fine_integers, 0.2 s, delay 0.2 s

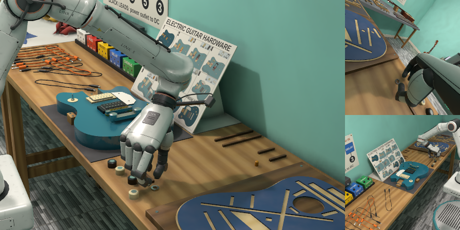R 473 -173 818, -6 -4 -100, -81 -58 7, 11, tips 24 44 154, 25 90 157, 9 62 105, -14 57 94, -30 55 85. Base. Camera 3 -1236 1520, 40 82 -41, 90 -43 2
47258,-17251,81802,27334,-14111,-460,1059,2417,4395,15450,2488,8998,15695,881,6169,10532,-1390,5703,9380,-3026,5502,8472,0,0,0

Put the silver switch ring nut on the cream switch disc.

47200,-17390,81510,27342,-14102,-461,1005,2410,4357,15482,2488,8942,15675,873,6138,10521,-1426,5718,9384,-2955,5516,8435,1,1,1
